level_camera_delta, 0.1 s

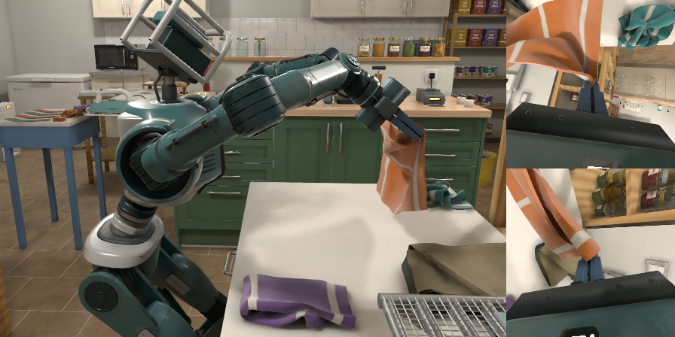R 349 203 973, 78 62 -4, 62 -78 -2, 3. L 366 203 1305, 69 62 -37, 47 0 88, 4. Base. Camera 1312, 0 28 96, 100 0 0

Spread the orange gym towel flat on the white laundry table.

R500500500500500500499 L500500500500500500497 B496500500
